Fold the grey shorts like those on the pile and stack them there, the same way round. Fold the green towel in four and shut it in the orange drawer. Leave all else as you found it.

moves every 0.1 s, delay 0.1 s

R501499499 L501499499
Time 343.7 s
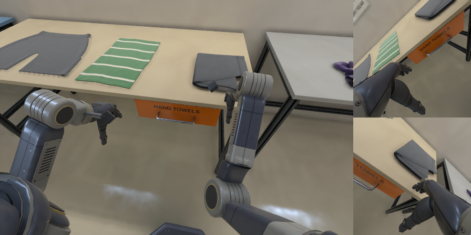C549 R552614362500600500517500599096t515488623i521606624m504606625r487607622l472604602e533611278 L444610335500600500483500401096t515512623i521394624m504394625r487393622l472396602e403611265 E510549

R501497499 L501497499
R501493499e500493500 L500492499e500493500
R500486499e500486499 L500486499e501486499
R500480499e500480500 L501480499e500481500
R501476499e500478502 L501475499e498477503
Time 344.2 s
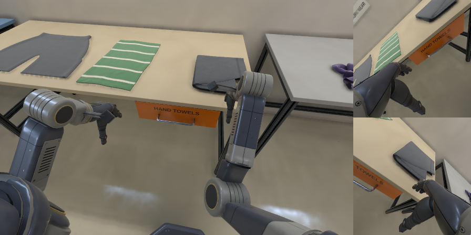C549 R552614362500600500517500599096t515488623i521606624m504606625r487607622l472604602e533612278 L444610335500600500483500401096t515512623i521394624m504394625r487393622l472396602e403612265 E510549

R501474499e500477503 L501474499e498476504
R501476499e500478502 L501476499e499478503
R501478499e500479501 L501478499e500479501
R501480498e500480500 L501479499e500480500
R500480498e500480500 L501480499e500480499
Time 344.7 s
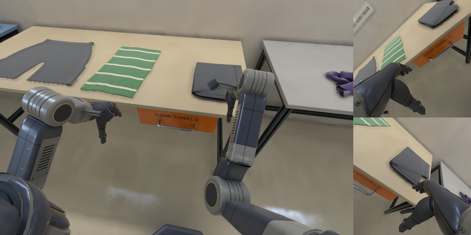C549 R552612362500600500517500599096t515488623i521606624m504606625r487607622l472604602e533611279 L444608335500600500483500401096t515512623i521394624m504394625r487393622l472396602e403611266 E510549

R500479499e500479500 L500479499e500480500
R500478499e500479501 L500478499e500479501
R501480499e500480500 L501479499e500480500
R501480499e500480500 L501480498e501480499
R501481499e500480500 L501480498e501481499
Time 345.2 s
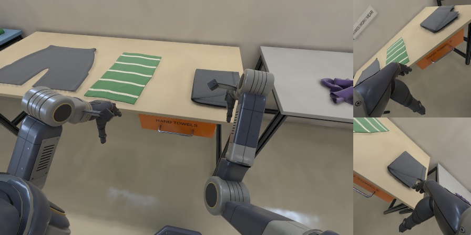C549 R552612362500600500517500599096t515488623i521606624m504606625r487607622l472604602e533611279 L443608335500600500483500401096t515512623i521394624m504394625r487393622l472396602e403611266 E510549

R501483499e501482498 L501483499e502482498
R501489499e501486497 L501489499e503487496
hold
hold
hold
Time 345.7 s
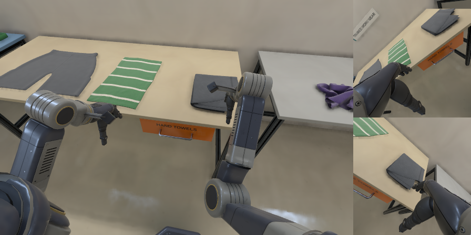C549 R552614362500600500517500599096t515488623i521606624m504606625r487607622l472604602e533611278 L444611335500600500483500401096t515512623i521394624m504394625r487393622l472396602e404612265 E510549

hold
hold
E503501
E521508
E551519
E582531
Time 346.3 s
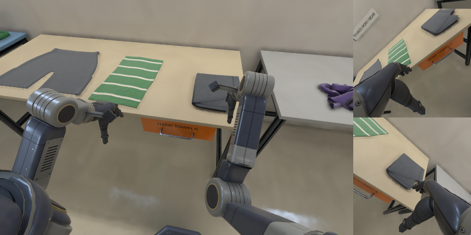C549 R555614361500600500519500598096t515488623i521606624m504606625r487607622l472604602e534611277 L446610336500600500481500402096t515512623i521394624m504394625r487393622l472396602e404611267 E512549

E602538
E604539
R500499498 E587532
E555520
hold
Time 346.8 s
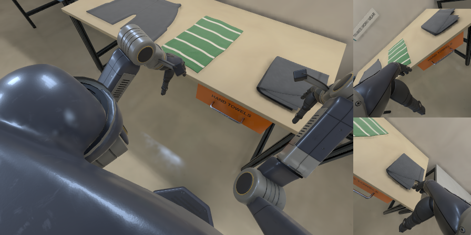C560 R610610323500600500564500577096t515488623i521606624m504606625r487607622l472604602e553607259 L503607353500600500437500423096t515512623i521394624m504394625r487393622l472396602e434608312 E540560

hold
hold
hold
hold
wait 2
B500502500
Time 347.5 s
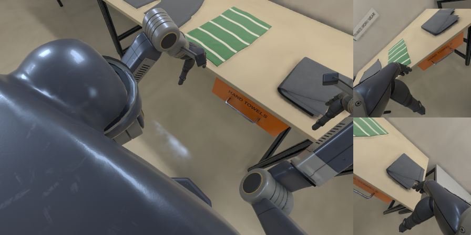C562 R618610313500600500570500571096t515488623i521606624m504606625r487607622l472604602e555607255 L515606353500600500430500429096t515512623i521394624m504394625r487393622l472396602e441607318 E545562

B500505499
B500509498
B500513497
B500517496
B500520495
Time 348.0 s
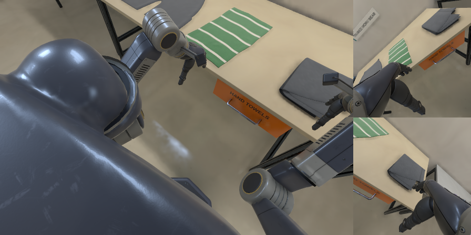C562 R618610313500600500570500571096t515488623i521606624m504606625r487607622l472604602e556607255 L514606353500600500430500429096t515512623i521394624m504394625r487393622l472396602e442607318 E545562

B500523494
B501527493
B501530493
B500533492
B500537491
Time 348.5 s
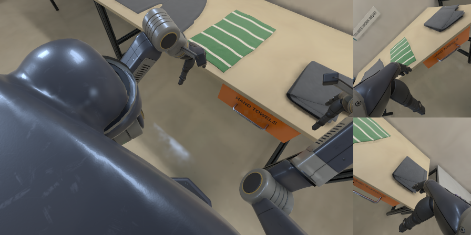C562 R618610313500600500570500571096t515488623i521606624m504606625r487607622l472604602e556607254 L514606353500600500430500429096t515512623i521394624m504394625r487393622l472396602e442607317 E545562

B501540490
B501542490
B501545489
B501548489
B501551488
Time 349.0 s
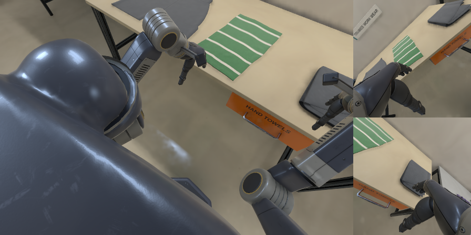C562 R618610313500600500570500571096t515488623i521606624m504606625r487607622l472604602e557607253 L514606353500600500430500429096t515512623i521394624m504394625r487393622l472396602e443607317 E545562

B500554487
B501556487
B501557486
B501559486
B501561485
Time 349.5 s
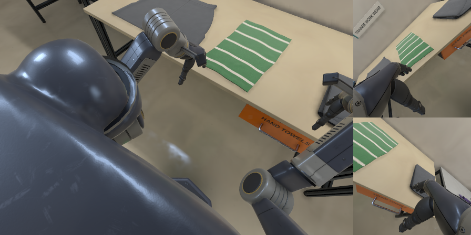C562 R618610313500600500570500571096t515488623i521606624m504606625r487607622l472604602e558607253 L515606353500600500430500429096t515512623i521394624m504394625r487393622l472396602e443607316 E545562

B501563485
B501564485
B501565484
B502566484
B502568484
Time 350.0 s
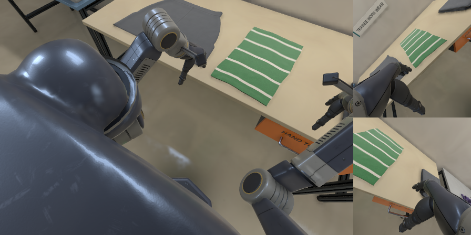C562 R618610313500600500570500571096t515488623i521606624m504606625r487607622l472604602e558607253 L515606353500600500430500429096t515512623i521394624m504394625r487393622l472396602e444607316 E545562

B501568483
B501568483
B502568484
B502569484
B501569484
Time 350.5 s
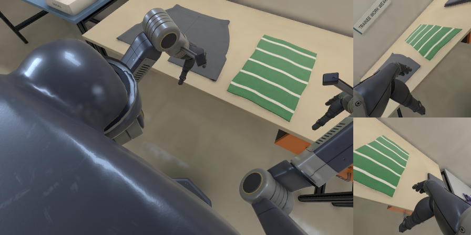C562 R618610313500600500570500571096t515488623i521606624m504606625r487607622l472604602e558607253 L515606353500600500430500429096t515512623i521394624m504394625r487393622l472396602e444607316 E545562

B501568484
B501567484
B501566484
B501565484
B502565484
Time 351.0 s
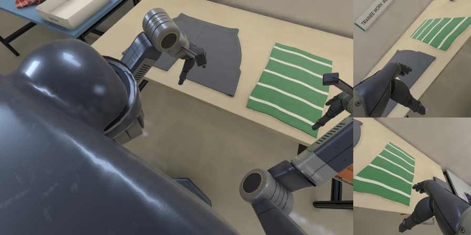C562 R618610313500600500570500571096t515488623i521606624m504606625r487607622l472604602e558607253 L515606353500600500430500429096t515512623i521394624m504394625r487393622l472396602e444607316 E545562

B502564484
B501561485
B501559486
B501558486
B501556486
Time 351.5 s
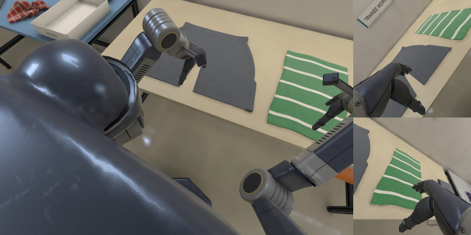C562 R618610313500600500570500571096t515488623i521606624m504606625r487607622l472604602e558607253 L515606353500600500430500429096t515512623i521394624m504394625r487393622l472396602e444607316 E545562

B501554487
B501552488
B501549489
B501546489
B500543489
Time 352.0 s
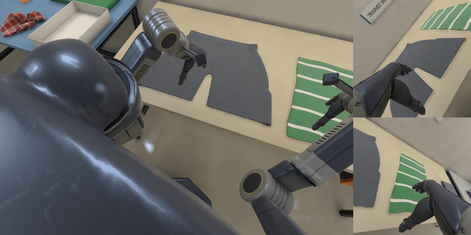C562 R619610313500600500570500571096t515488623i521606624m504606625r487607622l472604602e557607253 L515606353500600499430500429096t515512623i521394624m504394625r487393622l472396602e443607316 E545562

B500540490
B501537491
B501534492
B500531493
B500528493
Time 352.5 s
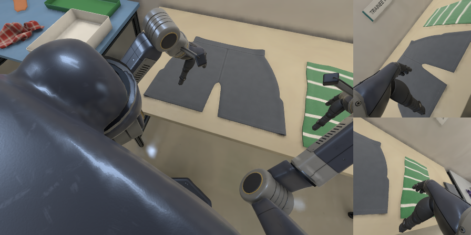C562 R619610313500600500571500571096t515488623i521606624m504606625r487607622l472604602e557607253 L515606353500600499430500429096t515512623i521394624m504394625r487393622l472396602e443607317 E545562

B500524494
B500521495
B500517496
B500513497
B500510498
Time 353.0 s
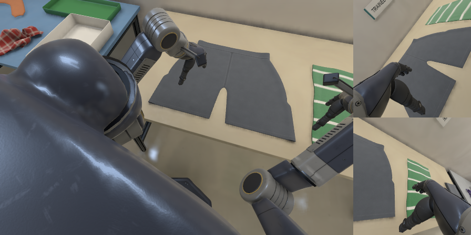C562 R619610313500600500571500571096t515488623i521606624m504606625r487607622l472604602e556607254 L515606353500600499430500429096t515512623i521394624m504394625r487393622l472396602e442607318 E545562

B500506498
hold
hold
E498500
E483493
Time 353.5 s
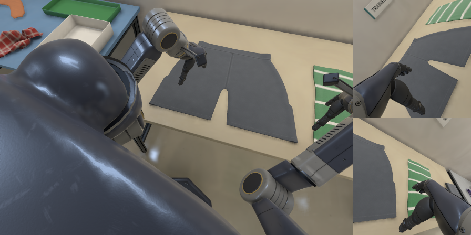C562 R618610313500600500570500571096t515488623i521606624m504606625r487607622l472604602e555607255 L515606353500600500430500429096t515512623i521394624m504394625r487393622l472396602e441607319 E545562

E457480
E432467
E423463
E437470
hold
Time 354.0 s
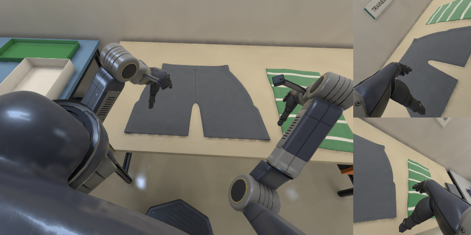C554 R592612340500600500548500588096t515488623i521606624m504606625r487607622l472604602e547609266 L481608350500600500452500412096t515512623i521394624m504394625r487393622l472396602e420610296 E529554

hold
hold
hold
hold
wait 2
B503501500
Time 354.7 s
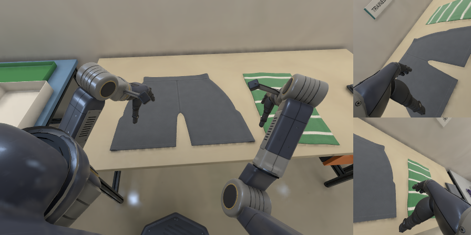C552 R582613346500600500540500592096t515488623i521606624m504606625r487607622l472604602e544610270 L470609347500600500460500408096t515512623i521394624m504394625r487393622l472396602e415611288 E524552

B512505500
B524509500
B535513500
B543516500
B548518500
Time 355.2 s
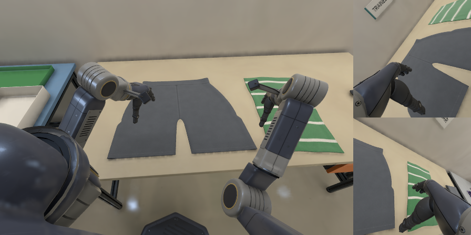C552 R582613347500600500540500592096t515488623i521606624m504606625r487607622l472604602e544610268 L471609347500600500460500408096t515512623i521394624m504394625r487393622l472396602e415611287 E524552

B548518500
B545516499
B538513499
B528510500
B516506500
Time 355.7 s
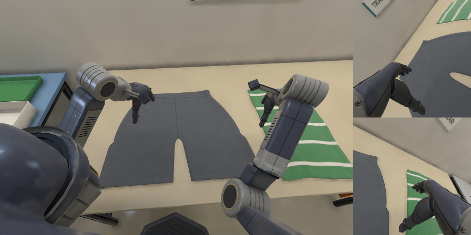C552 R582613346500600500540500592096t515488623i521606624m504606625r487607622l472604602e544610267 L470609346500600499460499408096t515512623i521394624m504394625r487393622l472396602e415610285 E524552

hold
hold
hold
hold
hold
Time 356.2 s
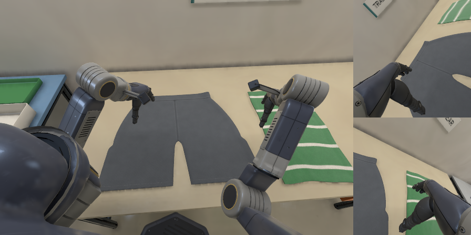C552 R582613347500600500540500592096t515488623i521606624m504606625r487607622l472604602e544610270 L470609347500600500460500408096t515512623i521394624m504394625r487393622l472396602e415611289 E524552

hold
hold
hold
hold
hold
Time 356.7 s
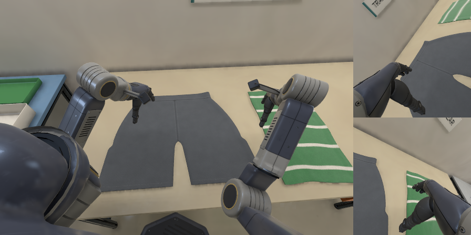C552 R582613346500600500540500592096t515488623i521606624m504606625r487607622l472604602e544610270 L470609346500600500460500408096t515512623i521394624m504394625r487393622l472396602e415611288 E524552

R500500497500498500500t500506501i500494501m500493500r500493500l500495503 L505500503500501500500t500494501i500506501m500507500r500507500l500505503
R499500494500495500500t500512501i500488501m500488500r500488500l500491505 L510499506501502501500t500489501i500512501m500512500r500512500l500509505
R498500489500492500500t500512501i500487501m500488500r500488500l501491504 L516499510502504501500t500488501i500513501m500512500r500512500l500509504
R497500486500489500500t500512500i500489500m500488500r500488500l501490504 L521500514502505501500t500487500i500512500m500512500r500512500l501510504
R497500484500487500500t500512500i500489500m500488500r500488500l500492503 L525501518502506502500t500488500i500511500m500512500r500512500l501508503
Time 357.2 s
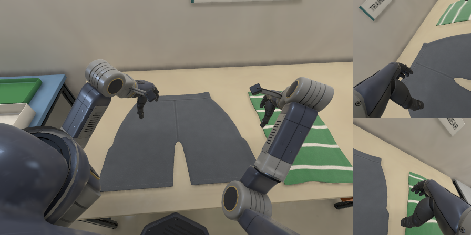C552 R581613344500600500533500594081t515499624i521594626m504595625r488596622l472596607e544611268 L474609350499600501457500410081t515502624i521406626m504405625r488404622l472404607e416609292 E524552

R496500483500485500500t500508500i500497500m500498500r500494500l500495502 L528501520502507502500t500492500i500503500m500502500r500506500
R496502482500484501500t500503500i500499500m500498500l500495501 L529502520502508501500t500497500i500501500m500502500l500505501
R496502482500484501500t500505500i500498500m500498500r500498500 L528502520503508501500t500494500i500503500m500502500r500502500e509489522
R496502483500484500500t501516499i500490500m500493500 L527502519503508501500t501483498i500510499m500507499
R496503483500484500500t500501500i500499500m500499500 L526503519503507501500t500497500i500501500m500501500
